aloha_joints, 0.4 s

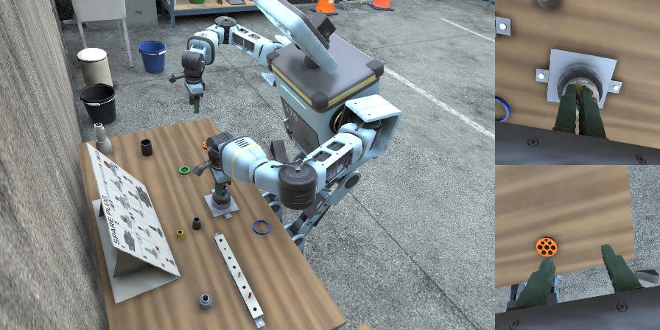R joints 128 72 -106 122 -87 86 -130, 407 -346 167, 0 0 -100, -1 -100 0, 58. L joints 112 26 -101 103 86 -79 75, 462 85 91, 1 0 -100, -5 -100 0, 6. Torso joints 436. Base. Camera 777 828 954, -37 -64 -67, -90 42 8
[1.962, 0.459, -1.764, 1.805, 1.500, -1.375, 1.309, 0.05, 2.231, 1.251, -1.847, 2.124, -1.524, 1.503, -2.268, 0.53, 0.436, 0.000, 0.000, 0.000]

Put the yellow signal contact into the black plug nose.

[1.961, 0.459, -1.764, 1.806, 1.500, -1.375, 1.310, 0.11, 2.231, 1.251, -1.847, 2.125, -1.523, 1.503, -2.268, 0.53, 0.436, 0.000, 0.000, 0.000]
